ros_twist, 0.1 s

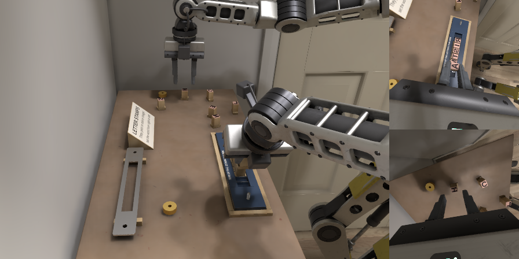R 614 -220 68, 0 0 -100, -99 -12 0, 40. L 435 159 74, 13 -60 -79, -98 -21 0, 17. Base. Camera 473 725 468, 10 -85 -51, -99 -13 2

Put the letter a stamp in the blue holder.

right_twist: {linear: {x: 0.000, y: 0.000, z: 0.000}, angular: {x: 0.00, y: 0.00, z: 0.00}}
right_gripper: {position: 0.040}
left_twist: {linear: {x: 0.001, y: -0.004, z: -0.084}, angular: {x: 0.00, y: 0.00, z: 0.00}}
left_gripper: {position: 0.014}
cmd_vel: {linear: {x: 0.000, y: 0.000}, angular: {z: 0.00}}
